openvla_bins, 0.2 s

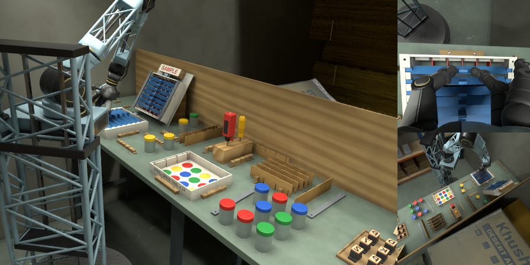R -528 -91 1761, -40 90 16, -62 -39 68, 30, tips 0 -28 176, 30 114 166, 0 26 179, -30 116 164. Base. Camera 672, 6 -93 -37

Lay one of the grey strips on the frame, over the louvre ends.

128 127 128 128 128 128 51 128 128 128 128 132 125 128 128 128 128 130 126 128 128 128
